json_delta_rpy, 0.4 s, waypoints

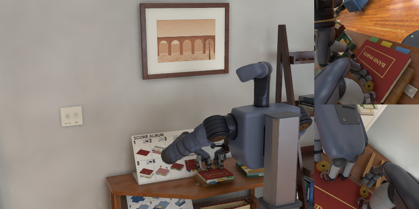R 497 -9 70, 0 0 -100, 100 1 0, 31, tips 15 24 124, 24 70 126, 6 69 125, -10 40 66, -21 39 59. L 494 100 70, 0 1 -100, 36 93 1, 23, tips 16 -27 124, 23 -65 126, 5 -64 125, -10 -43 56, -22 -42 51. Base. Camera -1315 901 886, 94 -27 -20, -28 -96 -3

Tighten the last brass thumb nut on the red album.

{"right": {"position": {"x": -0.6, "y": 0.1, "z": 0.4}, "rotation": {"roll": 0.3, "pitch": 0.0, "yaw": 44.6}, "thumb": {"thumb_x": 0.1, "thumb_y": 0.1, "thumb_z": 0.0}, "middle": {"middle_x": 0.0, "middle_y": 0.1, "middle_z": 0.0}, "ring": {"ring_x": -0.3, "ring_y": 0.4, "ring_z": -0.8}, "little": {"little_x": -0.5, "little_y": 0.0, "little_z": 0.4}}, "left": {"position": {"x": -0.5, "y": -0.1, "z": 1.1}, "rotation": {"roll": -0.4, "pitch": -0.2, "yaw": 44.5}, "grip": 0.32, "thumb": {"thumb_x": -1.0, "thumb_y": 2.6, "thumb_z": 0.0}, "index": {"index_x": 0.2, "index_y": -4.7, "index_z": 0.0}, "middle": {"middle_x": 0.5, "middle_y": -5.5, "middle_z": 0.0}, "ring": {"ring_x": 0.1, "ring_y": 2.6, "ring_z": 7.8}, "little": {"little_x": 0.5, "little_y": 1.6, "little_z": 4.6}}, "base": {"forward": -0.1, "left": 0.0, "turn_left": 0.0}}
